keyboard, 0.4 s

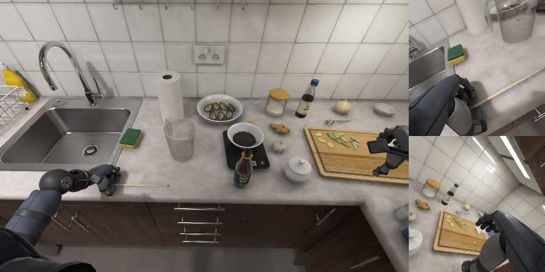R 443 373 308, 18 93 32, 44 -37 82, 80, tips 15 -1 124, 21 94 125, 4 95 125, -13 95 122, -27 96 107. L -327 639 379, 26 97 -2, -7 0 -100, 13, tips 18 -26 106, 18 -64 108, 6 -43 74, -10 -41 64, -21 -39 59. Base. Head 18 45. Camera 635, 0 71 71, 100 0 0

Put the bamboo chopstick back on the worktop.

R> x1 L> r14 x6 thumb 1 -3 -1 index 0 4 -2 middle 0 0 -2 ring 0 0 -2 little 0 0 -3
